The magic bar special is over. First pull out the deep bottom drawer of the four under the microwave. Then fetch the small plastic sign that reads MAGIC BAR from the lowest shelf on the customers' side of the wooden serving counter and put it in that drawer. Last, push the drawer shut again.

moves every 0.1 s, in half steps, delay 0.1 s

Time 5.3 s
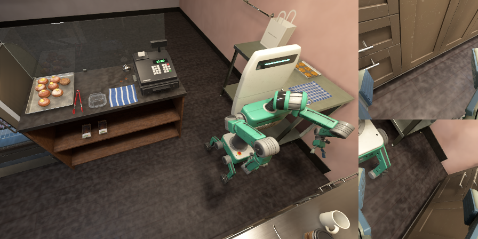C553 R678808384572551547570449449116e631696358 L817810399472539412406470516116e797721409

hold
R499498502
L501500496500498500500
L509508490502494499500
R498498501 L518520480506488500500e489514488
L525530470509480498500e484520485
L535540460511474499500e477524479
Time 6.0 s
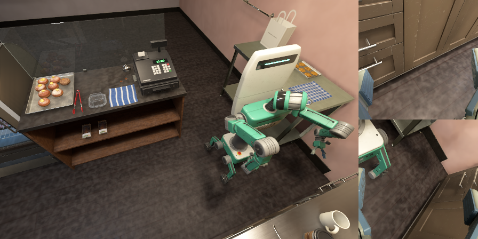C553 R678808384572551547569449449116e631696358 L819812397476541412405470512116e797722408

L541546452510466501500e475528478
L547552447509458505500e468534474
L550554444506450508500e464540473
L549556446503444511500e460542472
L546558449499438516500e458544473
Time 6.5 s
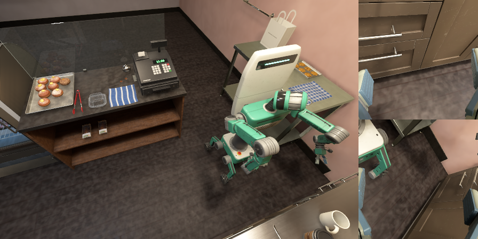C553 R678808384572551547569449449116e631696358 L830825385502548412408467480116e790730403

L539560453496434522500e455544475
L530562463493430525500e456548479
L519562472487428530500e452546478
L506566485486430533500e454548480
Re502500499 L494564492482430534500e453544484
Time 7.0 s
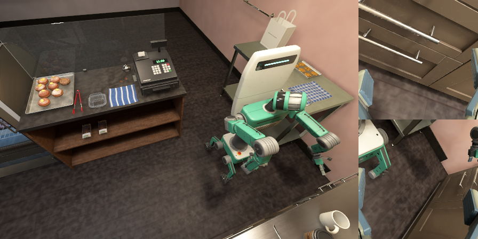C553 R678809384572551547570449449116e631696359 L840842374540549422441449437116e780742397

L482572503482434534500e458546488
L475562507482438532500e461538491
L469560512485446531500e460536493
L468552511486454527500e468528495
L469544514487462523500e476526497
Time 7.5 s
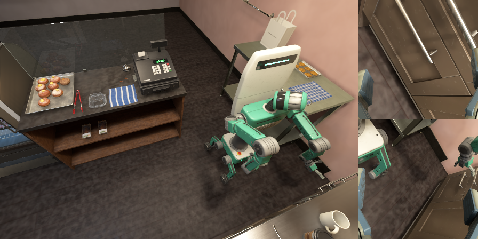C553 R678808384572551547569449449116e631696359 L836859374562554443498429430116e770752394

L476530512491472516500e480518498
L483516508495482511500
L493506502
hold
hold
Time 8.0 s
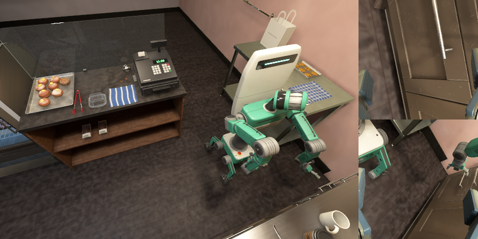C553 R678808384572551547569449449116e631696358 L831867376566559454523425438116e766755394

L499496502
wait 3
L499494502
hold
hold
L498496499
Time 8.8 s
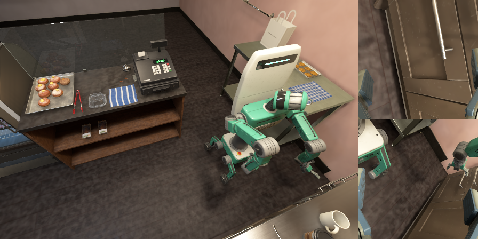C553 R678808384572551547569449449116e631696358 L831867376566559454523425437116e766755394

hold
L500496500500500500460
L502496499500500500460
L506498493498500499460
L510498486
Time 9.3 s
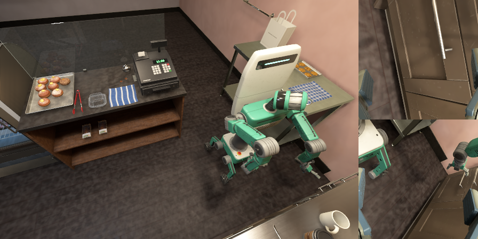C553 R678808384572551547569449449116e631696358 L831866375566559454523425437116e766755394

L516500482
L519500476500500500460
L523502471500500500460
L523502469500498500460
L524502467500498500460
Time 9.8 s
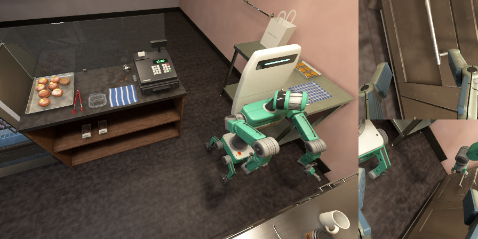C553 R678808384572551547569449449116e631696358 L836867369566559453523425438076e768756394

L524500467500500500461
L524500467
L526502468
L526504468
L527508470
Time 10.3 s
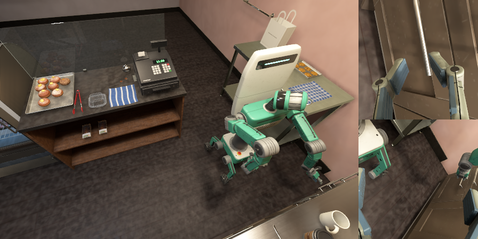C553 R678808384572551547569449449116e631696358 L842869361566559454523425438032e770760396

L529512473
L530518475
L529518477
L523516484
L518512489
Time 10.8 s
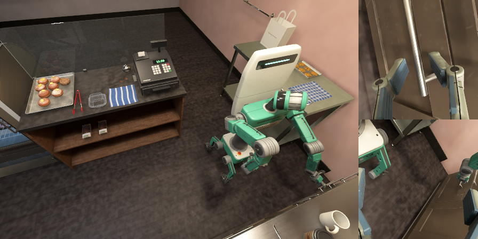C553 R678808384572551547569449449116e631696358 L850874354566559454523425438032e774768398

L513506491
L506504495
hold
L499498502
L499496502500500500468
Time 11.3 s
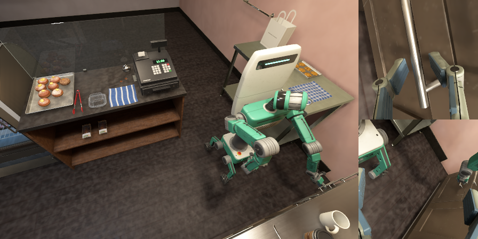C553 R678808384572551547569449449116e631696358 L852876352566559454523425438032e776772400

hold
hold
hold
hold
hold
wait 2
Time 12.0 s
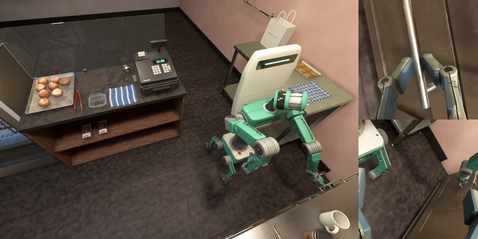C553 R678808384572551547569449449116e631696358 L852876352566559454523425438013e776772401

L497494510
L492494521
L484494539
L476494560
L470494581
L465494592e500480492
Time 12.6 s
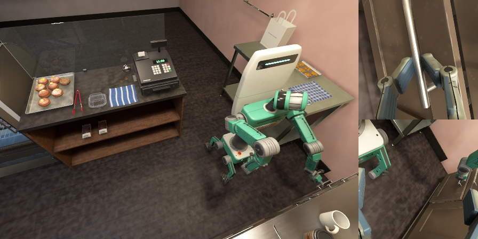C553 R678808384572551547570449449116e631696358 L850876359566559453523425438013e776769399

L463494598
L463494600
L462494601
L462494601
L460494603
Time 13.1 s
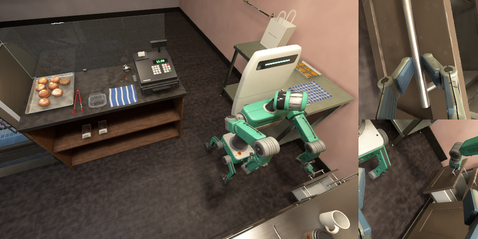C553 R678808384572551547570449449116e631696359 L841876383566559453523425438013e775765398

L460496603
L460496603e502522507
L460496601e504526509
L458496602e503532511
L458496602
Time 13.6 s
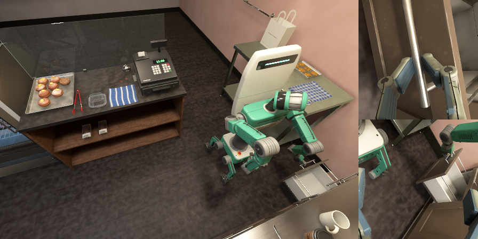C553 R678808384572551547570449449116e631696358 L832876409566558453523425439013e775770399

L458496602
L458496600
L461496591
L467496578
L473496557
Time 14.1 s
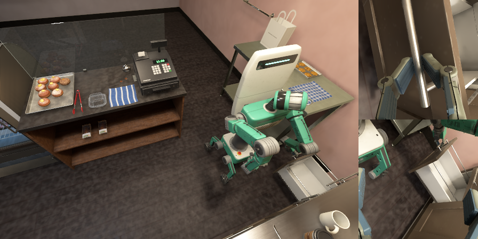C553 R678808384572551547570449449116e631696358 L823876433566558453523425438013e775781404

L480496540
L486496521
hold
L493496502
hold
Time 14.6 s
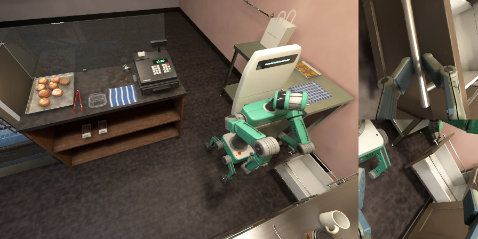C553 R678808384572551547570449449116e631696358 L819876442566559454523425438013e775786406

L494496500500500500517
hold
hold
hold
hold
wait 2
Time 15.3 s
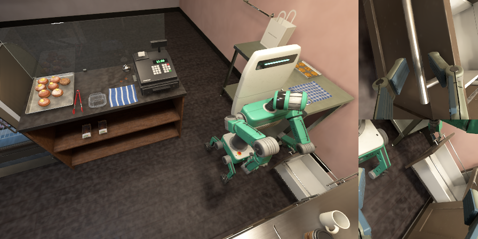C553 R678808384572551547569449449116e631696358 L818876442566559454523425438030e775786406

L497494503
L492490506
L481486509
L471484508
L455482504499504502500
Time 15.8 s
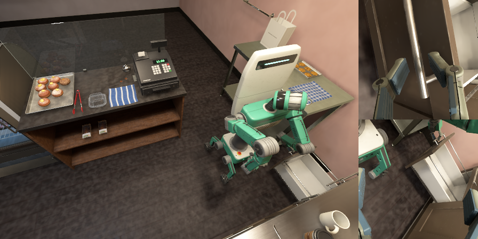C553 R678808384572551547569449449116e631696358 L816874443566559454523425438030e774786406

L441482495499508502500
L423486484501510504500
L412490472500512506500e453488482
L403494461498516508500e447486482
L398498458498518508500e463484485
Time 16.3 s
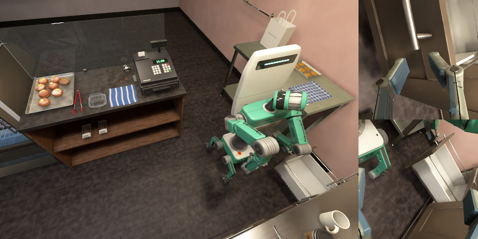C553 R678808384572551547569449449116e631696358 L798871440560561449521426436030e765785403

L399500454499520510500e473478486
L405502454499520510500e489478488
L414502452499522512500e495478490
L424502453497522512500e502482492
L441500458497522512500e510482493
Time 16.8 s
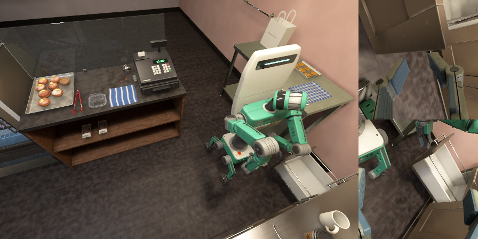C553 R678808384572551547569449449116e631696358 L774872428545565439516427434030e759780400

L459500463497520510500e506482493
L474500474500516508500e506486495
L484500483500510506500e509488496
L493498494499504504500e511494499
hold
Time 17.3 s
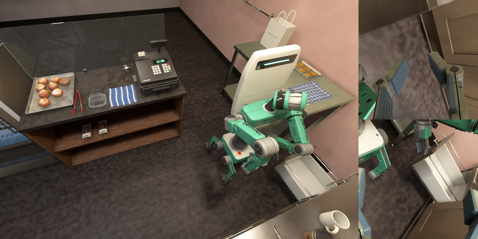C553 R678808384572551547569449449116e631696358 L766873420532567433513427433030e760777398

hold
hold
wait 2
B498500500
B495500500
B492500500
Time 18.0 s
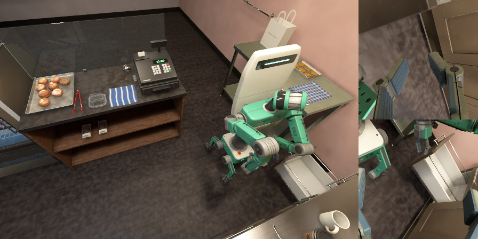C553 R678809384572551547569449449116e631696358 L766873421532567433513427433030e761777398

B488500500
B484500500
B480500500
B477500500
B474499500
